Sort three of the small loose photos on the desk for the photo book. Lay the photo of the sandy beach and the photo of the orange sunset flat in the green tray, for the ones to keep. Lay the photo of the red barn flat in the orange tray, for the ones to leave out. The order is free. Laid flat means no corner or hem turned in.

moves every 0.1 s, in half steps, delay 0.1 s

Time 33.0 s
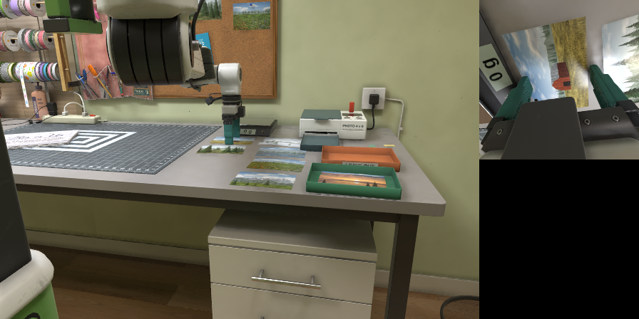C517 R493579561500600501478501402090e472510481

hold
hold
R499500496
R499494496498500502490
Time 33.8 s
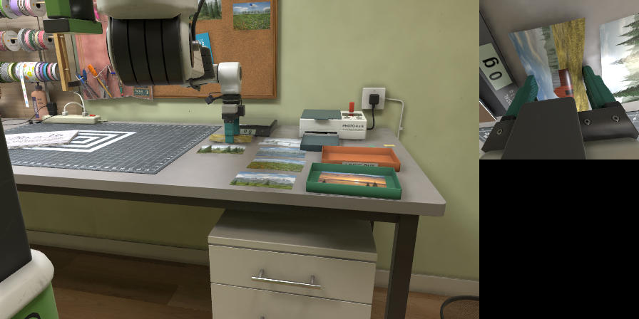C517 R492578560500600500478500402073e472510481

hold
R498500498
R498496498
R498494500
R500494500
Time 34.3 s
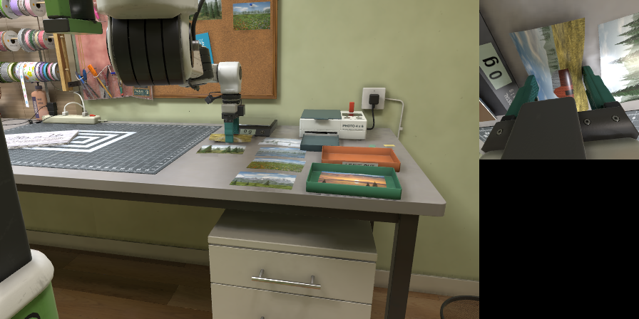C517 R492577560500600500478500402073e471509481

R500498498500500500497
R500498498500500500496
R500500500500500500490
hold
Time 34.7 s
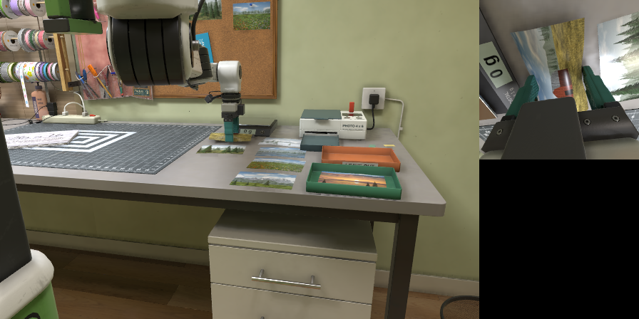C517 R492577560500600500478500402072e470509481

hold
R500500500500500500497
hold
hold
